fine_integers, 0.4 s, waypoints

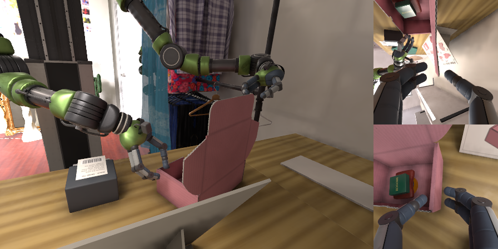R 565 137 894, 50 34 -79, 30 -93 -21, 30, tips 0 -24 145, 12 23 146, -12 23 147. L 646 420 1093, 22 -87 -43, 97 16 17, 31, tips 0 24 146, 12 -23 147, -12 -23 147. Base. Camera 950 -77 1174, -74 59 -32, 61 79 4
56463,13708,89351,-27031,-3310,-8199,2973,0,-2408,14521,1152,2283,14644,-1151,2268,14656,64568,42017,109260,14373,15226,-7026,3050,0,2429,14569,1152,-2334,14688,-1151,-2329,14688,0,0,0

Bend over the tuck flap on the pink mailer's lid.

58494,14968,86337,-27034,-3313,-8197,2354,0,-2058,14471,1151,1983,14594,-1152,1965,14606,65224,39444,108008,14377,15184,-6981,2216,0,1963,14518,1151,-1928,14638,-1152,-1923,14638,-14,0,0
